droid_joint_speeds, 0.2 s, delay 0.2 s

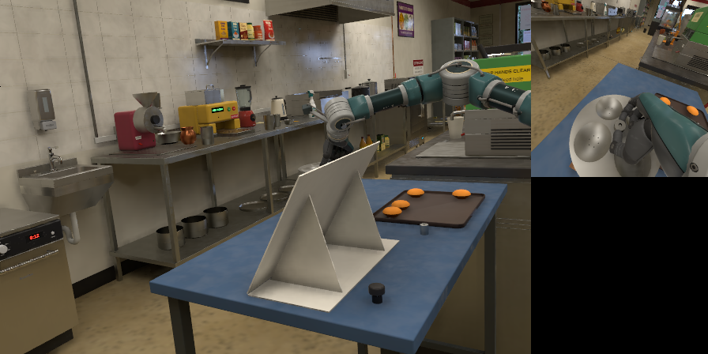R joints 113 29 -123 70 -109 81 -46, 729 -264 167, 42 1 -91, 8 -100 2, 9, tips 17 30 107, 18 62 108, 7 45 63, -10 43 56, -22 42 51. Torso joints 633. Base. Camera 63 1018 440, 56 -80 -20, -83 -55 -9

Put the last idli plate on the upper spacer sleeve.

[0.00, 0.00, 0.00, 0.00, 0.00, 0.00, 0.00, 1.00, 0.000, 0.000, 0.000, 0.000, 0.000, 0.000, 0.000, 0.000, 0.000, 0.000, 0.000, 0.000, 0.000, 0.000, 0.000, 0.001, 0.000, 0.000, 0.00]
